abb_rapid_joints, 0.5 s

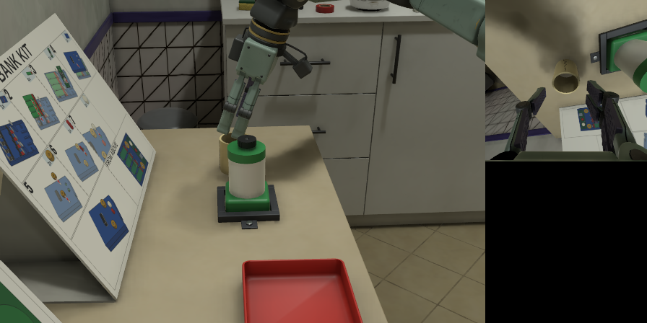R joints 77 97 -78 126 86 -87 63, 670 -104 98, 31 -7 -95, 23 97 0, 71. Torso joints 617. Camera 659 812 474, 0 -89 -45, -100 0 -1
MoveAbsJ [77.0,97.1,-77.8,126.0,86.4,-87.1,63.1], vmax, fine, tool0;
g_MoveTo 70.5;
Set_torso [617.4];

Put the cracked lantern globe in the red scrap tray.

MoveAbsJ [77.2,94.6,-83.4,127.5,80.9,-84.2,64.3], vmax, fine, tool0;
